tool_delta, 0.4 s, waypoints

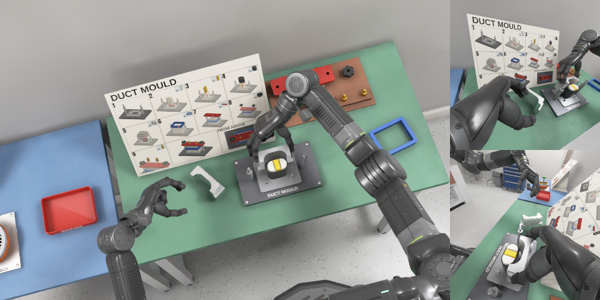R -16 1541 545, 9 87 -49, -98 -2 -21, 84, tips 14 -4 124, 24 95 125, 6 96 125, -10 43 56, -22 42 51. L -263 1501 408, 73 67 12, 17 0 -99, 49, tips 15 -15 125, 24 -79 126, 6 -79 125, -10 -40 66, -21 -39 60. Base. Camera 1641, -9 94 34, 100 10 0

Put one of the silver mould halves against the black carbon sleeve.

R501499502500500500485t503539498i499478500m500479498r500499500l500500500 L500500500500500500499t500501500i500500500m500500500r500500500l500500500
